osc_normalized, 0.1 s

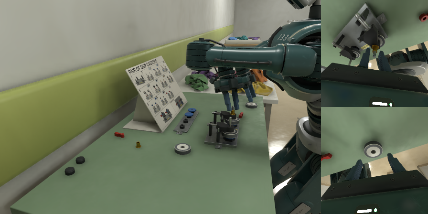R 192 -323 902, -39 7 -92, -17 -99 0, 73. L 267 -20 945, -26 29 -92, -76 -64 1, 26. Base. Camera 213 946 1290, 34 -88 -34, -94 -35 -4

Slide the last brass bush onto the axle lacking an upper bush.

[0.000, 0.000, 0.000, 0.000, 0.000, 0.000, -0.32, 0.028, 0.022, 0.066, -0.009, -0.008, 0.039, 0.53, 0.000, 0.000, 0.000]
